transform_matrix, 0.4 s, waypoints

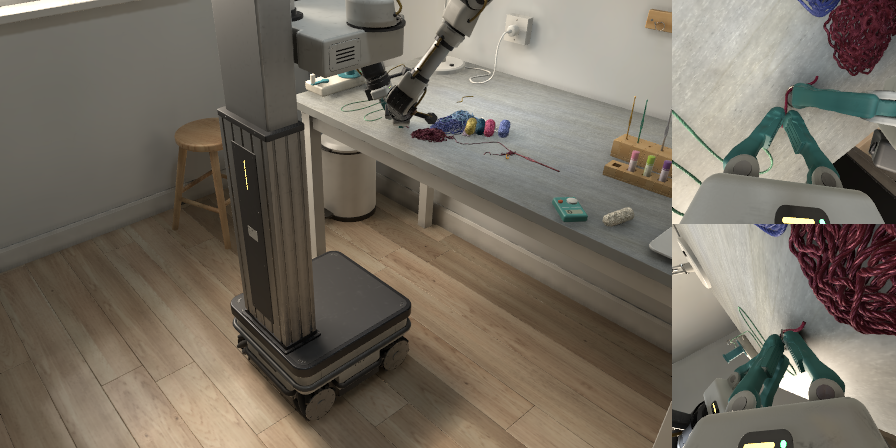R 308 -19 771, 55 56 -62, -43 -44 -79, 2. L 305 18 778, 22 -32 -92, -81 -58 0, 0. Camera -835 -1164 1456, 52 66 -54, 78 -63 -3
right matrix: 0.711 -0.433 0.554 0.308 -0.703 -0.438 0.560 -0.019 0.000 -0.788 -0.616 0.771; gripper: 0.002
left matrix: 0.535 -0.815 0.223 0.305 -0.750 -0.580 -0.317 0.018 0.388 0.002 -0.922 0.778; gripper: 0.000

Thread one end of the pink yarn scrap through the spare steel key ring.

right matrix: 0.711 -0.427 0.559 0.308 -0.703 -0.432 0.565 -0.019 0.000 -0.794 -0.607 0.773; gripper: 0.013
left matrix: 0.535 -0.815 0.223 0.305 -0.756 -0.579 -0.305 0.018 0.378 -0.005 -0.926 0.777
